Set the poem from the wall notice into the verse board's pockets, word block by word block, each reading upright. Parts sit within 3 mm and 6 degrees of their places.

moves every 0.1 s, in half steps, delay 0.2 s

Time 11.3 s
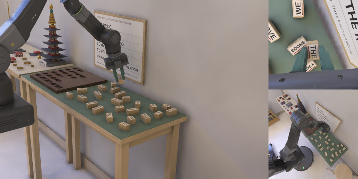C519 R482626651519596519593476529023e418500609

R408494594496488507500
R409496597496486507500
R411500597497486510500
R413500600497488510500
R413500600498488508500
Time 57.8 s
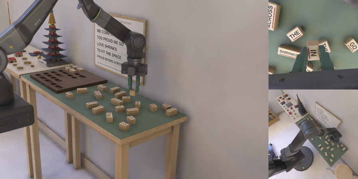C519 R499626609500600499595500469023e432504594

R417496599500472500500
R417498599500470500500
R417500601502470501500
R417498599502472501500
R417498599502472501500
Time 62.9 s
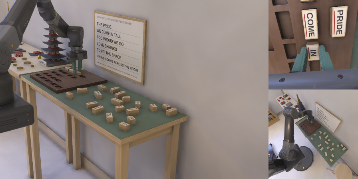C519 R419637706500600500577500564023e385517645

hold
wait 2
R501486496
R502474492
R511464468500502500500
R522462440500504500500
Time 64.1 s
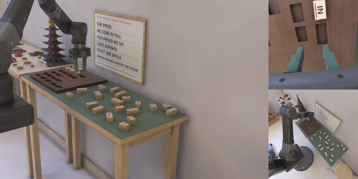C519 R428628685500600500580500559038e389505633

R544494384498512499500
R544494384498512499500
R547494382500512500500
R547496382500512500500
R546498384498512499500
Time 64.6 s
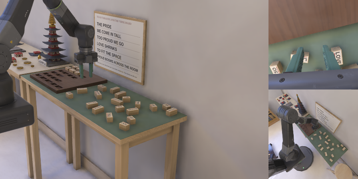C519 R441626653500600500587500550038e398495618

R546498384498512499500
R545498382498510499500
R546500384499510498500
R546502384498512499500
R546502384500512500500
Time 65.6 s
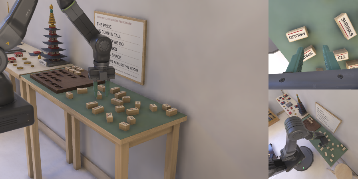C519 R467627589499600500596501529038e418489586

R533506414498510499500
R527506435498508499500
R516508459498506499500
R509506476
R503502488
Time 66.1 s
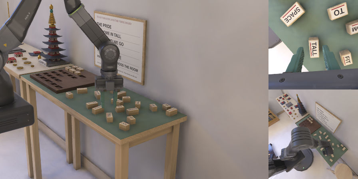C519 R476629565500600500598500519038e427492572

hold
R498500501500502500500
hold
hold
R498508499
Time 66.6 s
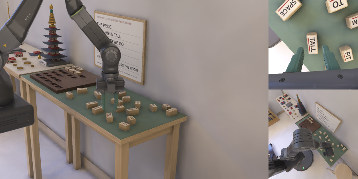C519 R477630563500600500598500518038e428493571

R496520499
R496530499
R498532499
R498524499
R498514499
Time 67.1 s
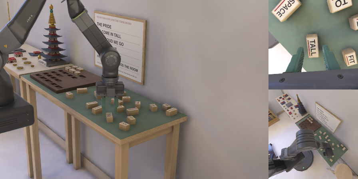C519 R477636563500600500598500518038e431496571

R498506499
hold
hold
R498498501501500498472
hold
hold
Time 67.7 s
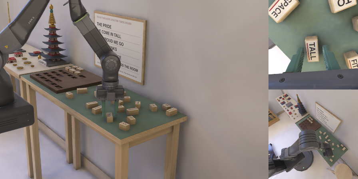C519 R477639563500600500598500518038e434498572

hold
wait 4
R496498501
hold
hold
R498498501
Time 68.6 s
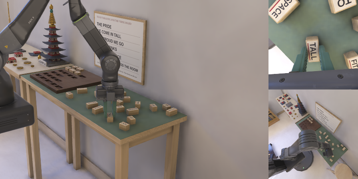C519 R477639563500600500598500518023e434498572

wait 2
R498486499
R497472503
R489454522
R480446546
R469456578500498500500
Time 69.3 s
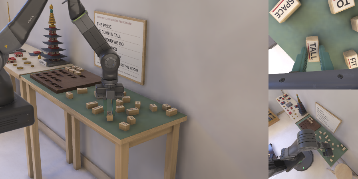C519 R477636563500600500598500518023e432496572

R459472605499494502500
R455484618499492502500
R455490620500488500500
R455494620502486501500
R455494620502486501500
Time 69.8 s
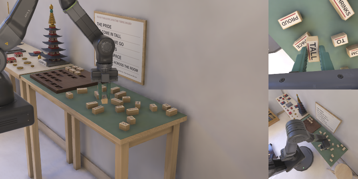C519 R468626586500600499598500522023e419489583

R455494620502486501500
R455496620502486501500
R455498620502486501500
R457498621502484501500
R455500620502484501500
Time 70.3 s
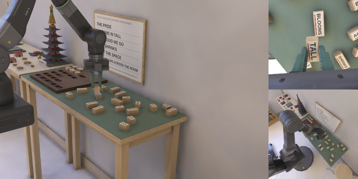C519 R456625619500600499594500534023e408489600

R455502620502486501500
R455504618502486501500
R457506619502486501500
R457506621500486500500
R457506619500484500500
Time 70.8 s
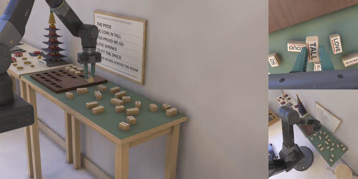C519 R444625653500600500588500547023e400494616

R457506612502484501500
R462506603502486501500
R469508587502488501500
R475510566502490501500
R484510541502492501500
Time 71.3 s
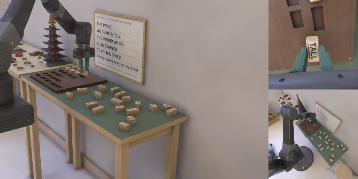C519 R432627685500600499581500559023e392504632

R492508521
R496504507502498501500
hold
R501498498
hold
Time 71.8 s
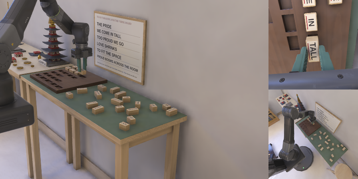C519 R428630696500600500577500564023e390510638

hold
hold
R501498496
R502498494
hold
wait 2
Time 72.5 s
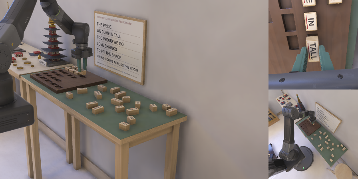C519 R428630695500600500577500564023e390510638

R501500498
R501504498
R501506498
R501508498
R501508496
R501508496
R499508498
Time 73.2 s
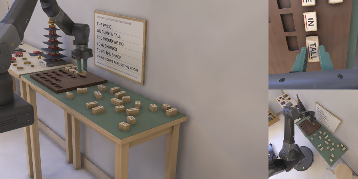C519 R428632696500600500577500564023e391510638

R499508498
R499508498
R501508498
R501508498
R501508498
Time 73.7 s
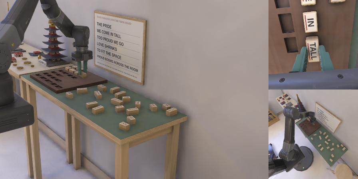C519 R428635695500600500577500564023e391512639

hold
R499502498
hold
R501498498
hold
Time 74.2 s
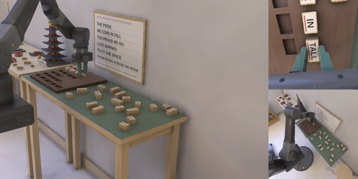C519 R429637695500600500577500564023e391513640

R501498498500500500515
hold
hold
hold
hold
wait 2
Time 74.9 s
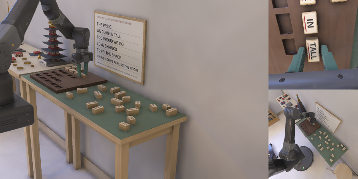C519 R429637695500600500577500564038e391513640

hold
R499486498
R503472490500502500500
R514464465500510500500
R527464435500522500500
R540472405500540500500
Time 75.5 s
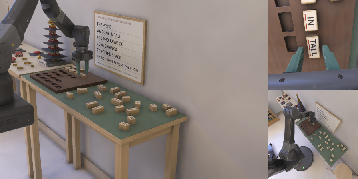C519 R429633694500600500578500563038e391511639

R548482385500556500500
R550490377500564500500
R550492377500566500500
R551492375498568499500
R551492375498570499500
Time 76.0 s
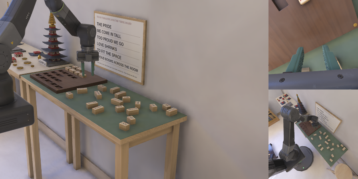C519 R441628666500600500598500521038e397500624

R552494378500568500500
R551496375500568500500
R551496375498568499500
R550496377498568499500
R552498378498568499500
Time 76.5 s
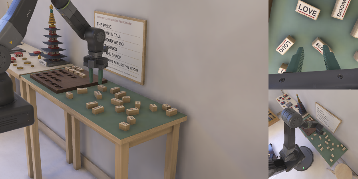C519 R456626631500600501590501456038e407493608

R552500378498568499500
R552500378498568499500
R550500377498568499500
R550502377498568499500
R552504378498568499500
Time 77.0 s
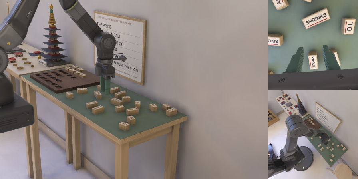C519 R470626598500600500544501410038e418491591

R552504378498568499500
R552504378498568499500
R551504383499568498500
R546506393499568498500
R536506411498562499500
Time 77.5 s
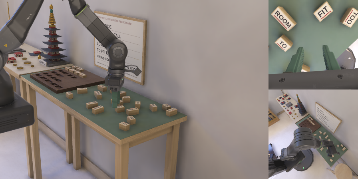C519 R485628564500600500479500402038e429494572

R528508431500552500500
R519508456500536500500
R510506474498522499500
R503502488
hold
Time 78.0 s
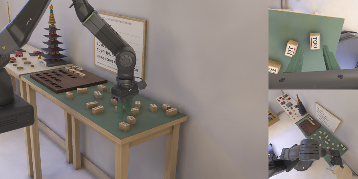C519 R493630544499600500436500423038e436499560

hold
hold
hold
R498498501
R497498503
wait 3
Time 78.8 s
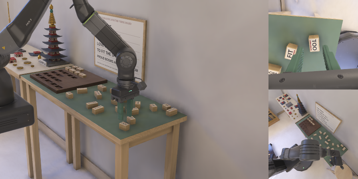C519 R493630544500600500435500424038e437500560

R496510499
R496522499
R498530499
R498532499500502500500
R498524499
R498514499
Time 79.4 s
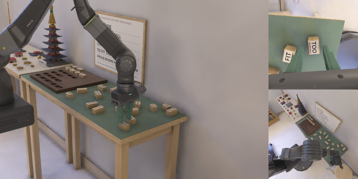C519 R493635544500600500435500424038e439502560

R498506499
hold
hold
R498498499501500498472
hold
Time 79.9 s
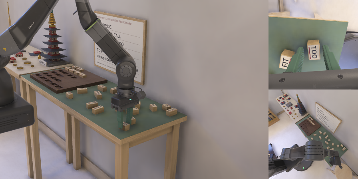C519 R493639543500600500434500425038e442505560

R498498501500500500500
R498498501
hold
hold
R498484499
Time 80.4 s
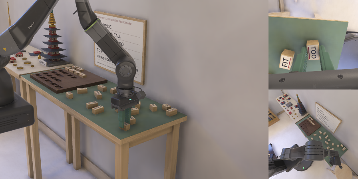C519 R493639544500600500434500425023e442505560

R495470503
R486454521
R472448546500498500500
R455456576500492500500
R442474600500482500500
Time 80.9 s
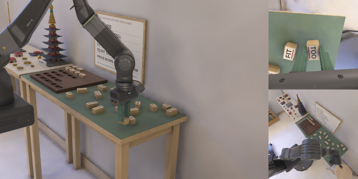C519 R491632547500600500434500425023e438501560

R436486613500466500500
R434492614502452501500
R432494612502444501500
R432494613499442502500
R434494614499442502500
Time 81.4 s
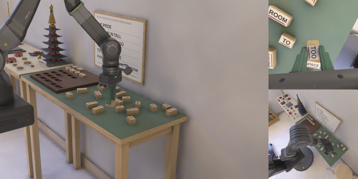C519 R475626575500600500459500409023e425491575

R434496614502440501500
R434496614502440501500
R434496614502442501500
R434498614502442501500
R434498614502440501500
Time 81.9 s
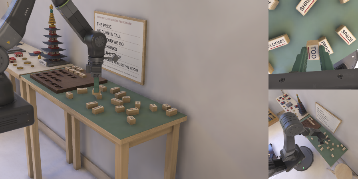C519 R457625606500600499514499401023e412488592

R435498615501440502500
R435498615501440502500
R434500614502440501500
R434502614502442501500
R435502615500442500500
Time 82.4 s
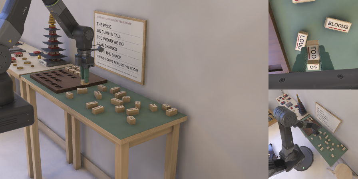C519 R439625638500600500565500424023e399488607

R436502613500440500500
R436502613502440501500
R436502613501442502500
R436502613501442502500
R434504612502440501500
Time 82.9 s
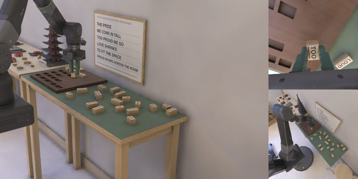C519 R421626669500600499596499471023e387494622

R434504612502442501500
R437504611502442501500
R440504605502442501500
R442504598502444501500
R452506580500448500500
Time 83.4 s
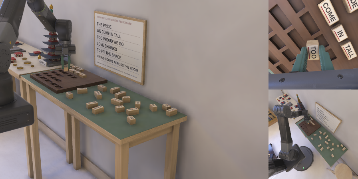C519 R403627701500600499596500527023e377504637

R464508560500456500500
R478508539502468501500
R488508521502482501500
R493504508502492501500
hold
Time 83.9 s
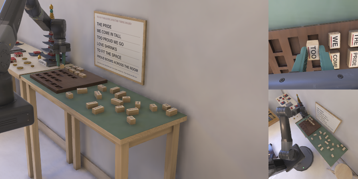C519 R393630719500600499578500563023e370516647

hold
R501498496
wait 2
R501498496
R502498494
hold
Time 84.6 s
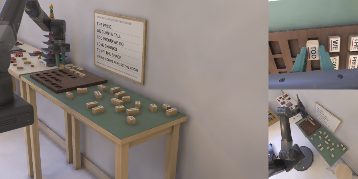C519 R393630719500600500577500564023e370517648

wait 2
R501500498
R501504498
R500508500502498501500
R500508500
R501508498
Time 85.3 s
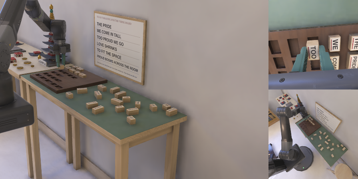C519 R393631719500600500577500564023e370517648

R501508498502500501500
R501508498
R501506498
R501508498
R501508498
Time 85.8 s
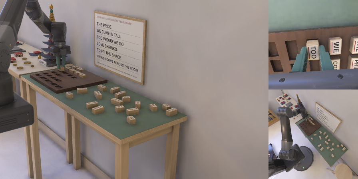C519 R393634719499600501576500565023e370518649

R499508498
R501512498
R501506498
hold
hold
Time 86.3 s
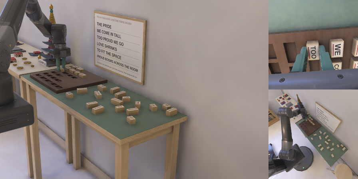C519 R393637719499600501576500565023e370520650

R501498498500500500515
hold
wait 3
R499498498
hold
hold
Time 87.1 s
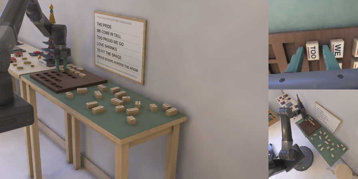C519 R393637719499600501576500565038e371520650

hold
R501486498500500500492
R504472493
R524464476500504500500
R549464454500508500500
R574472432500516500500
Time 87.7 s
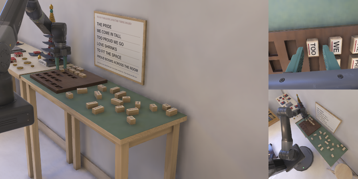C519 R394633718499600501576500564033e371518649

R589482417501524498500
R593490410501526498500
R593492410500526500500
R595492411500528500500
R595492411501528498500
